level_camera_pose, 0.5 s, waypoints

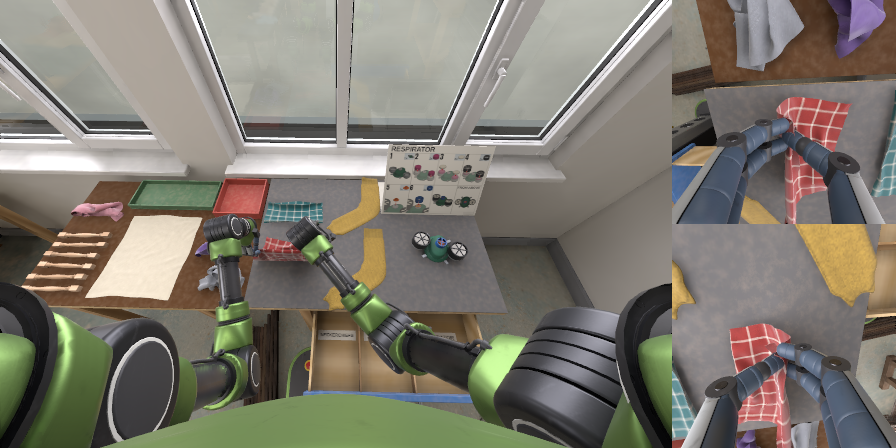R -84 788 377, 1 100 -9, 1 -9 -100, 0, tips 0 -8 143, 12 1 145, -12 2 146. L -291 774 384, -1 100 -8, 17 8 98, 0, tips 0 7 144, 12 -3 146, -12 -2 146. Base. Head 0 57. Camera 1651, 0 84 54, 100 0 0
R479697344501600491501491400000t500500500i500500500m500500500 L427694346499600492517508598000t500500500i500500500m500500500 B500500500 E500500

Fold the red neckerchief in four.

R479706334501599489501489401000t500522487i500485491m500482490 L427703335498599490516510598000t500476485i500519489m500519489
